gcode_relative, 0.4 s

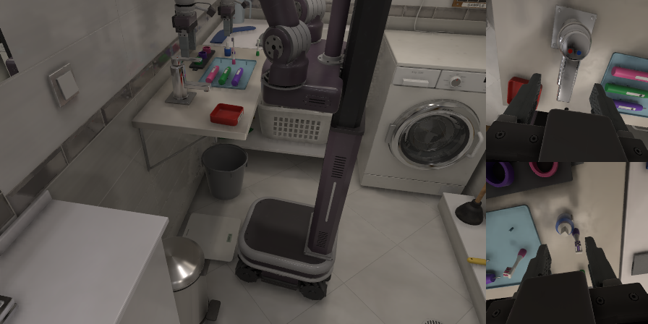R 465 -499 976, 0 0 -100, 10 -99 0, 50. L 444 3 1060, 0 1 -100, 11 -99 -1, 70. Base. Camera -89 1103 1491, 22 -76 -62, -96 -29 1

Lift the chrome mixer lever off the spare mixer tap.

T1 G91 G1 X5.6 Y4.5 Z-4.1 A0.1 B0.1 C19.2 S23.6
T2 G91 G1 X41.0 Y3.5 Z-5.0 A-0.4 B-0.3 C0.0 S58.0
